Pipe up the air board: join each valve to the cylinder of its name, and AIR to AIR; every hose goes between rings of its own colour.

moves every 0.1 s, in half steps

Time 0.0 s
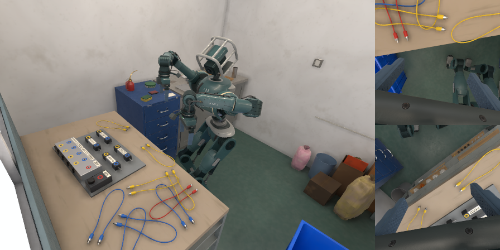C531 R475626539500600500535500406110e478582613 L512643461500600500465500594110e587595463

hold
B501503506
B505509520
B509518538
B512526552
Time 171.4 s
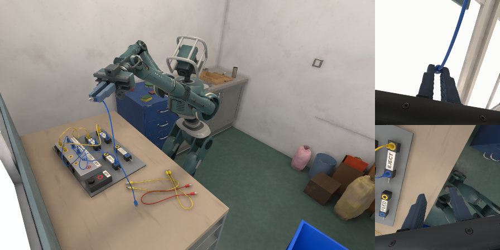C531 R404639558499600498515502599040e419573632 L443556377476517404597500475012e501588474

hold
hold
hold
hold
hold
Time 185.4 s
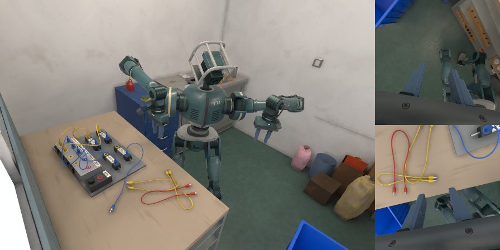C531 R480639451501600498433502574040e432573510 L610639461499600501401499510040e664605510

B513512562
B511510549
B507507534
B503503516
hold
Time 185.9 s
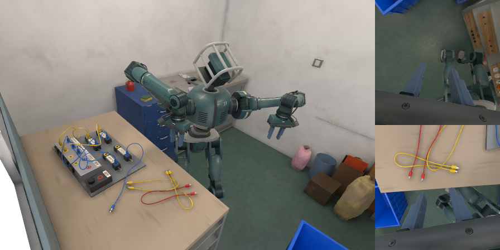C531 R501639439501600499422502562040e444573489 L627639469498600501400498494040e674605526

hold
hold
hold
hold
hold
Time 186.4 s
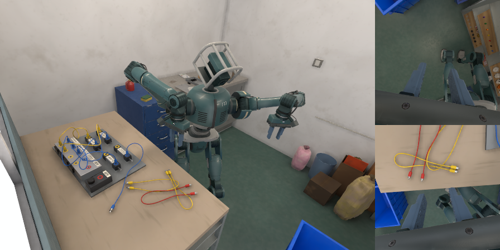C531 R501639439501600499422502563040e444573490 L627639469499600501400499494040e673605525

R487510491492494501500e480518499
R472522480484486501500e462532503
R447540466478480502500
R427552455474478502500
R414562448470476502500
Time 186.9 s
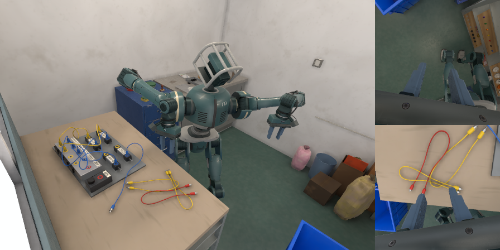C531 R489648432502598482414511549040e434582491 L627639469498600501400499494040e673605525

R408566445468474504500
R408566445469476508500
R410562446471476510500
R418556450473478510500e454596533
R427550455475480510500e479532540
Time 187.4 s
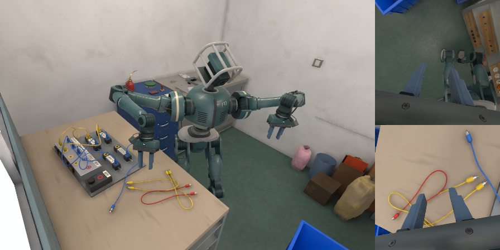C531 R467664419503591458405515526040e418608499 L627639469498600501400499494040e673605525

R427546457475482510500e497480540
R414546452471482512500
R404552445467480514500
R400560443467478516500
R406564445469480516500
